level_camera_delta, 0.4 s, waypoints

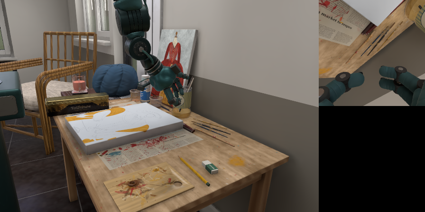R 80 236 811, 61 75 25, 11 -39 91, 22, tips 0 -21 128, 35 100 132, 12 19 131, -12 19 131, -35 102 129. Camera 388, 0 31 95, 100 -1 0

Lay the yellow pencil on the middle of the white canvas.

R502533387508551543501t500500501i500503497m500500500r500499500l500499501
